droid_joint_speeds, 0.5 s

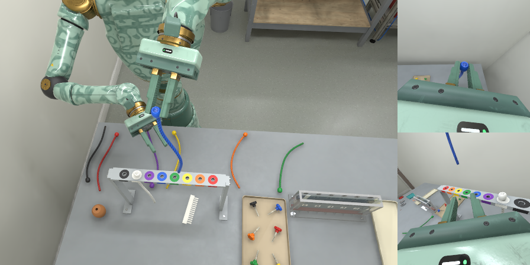R joints 54 31 -70 113 8 -62 -95, 556 -25 369, 89 42 -19, 42 -91 -2, 30. L joints 134 9 -112 58 124 -55 -141, 657 10 696, 76 -36 -54, -44 -90 -1, 18. Torso joints 442. Base. Camera 960 49 1109, -51 7 -86, 14 99 0

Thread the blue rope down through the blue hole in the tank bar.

[0.05, -0.03, -0.08, -0.09, -0.16, 0.37, -0.09, 0.72, -0.05, -0.12, 0.04, -0.22, 0.07, -0.07, -0.07, 1.00, 0.001, 0.000, 0.000, 0.000]
